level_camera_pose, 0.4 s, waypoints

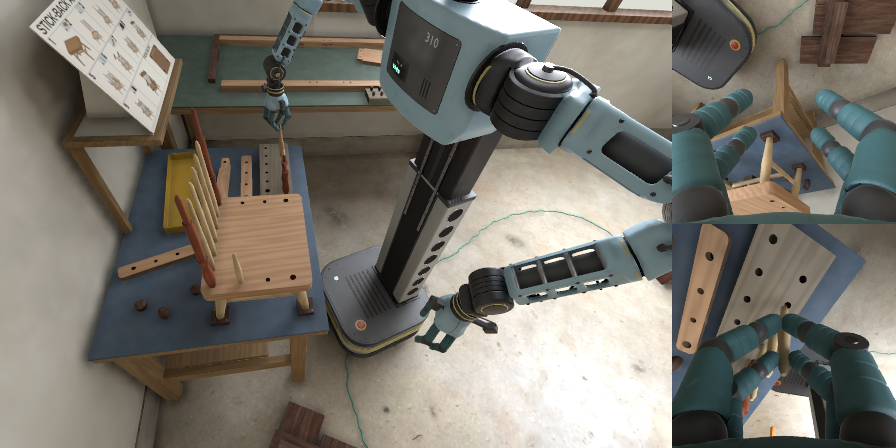R -161 781 1121, 0 100 0, 78 0 63, 0, tips 19 -8 130, 19 6 130, -19 11 131, -19 -11 131. L 280 731 301, -19 98 7, -33 0 -94, 50, tips 19 33 131, 19 -33 131, -19 -33 131, -19 33 131. Base. Camera 1595, 7 77 63, 100 -9 0
R460695530500600500578500563000t500500500i500500500m500500500r500500500 L570683325481598507467500406050t500500500i500500500m500500500r500500500 B500500500

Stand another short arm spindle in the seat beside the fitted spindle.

R452675513500600500588500547000t500501500i500498499m500494498r500506499 L570683325480598507467500406049
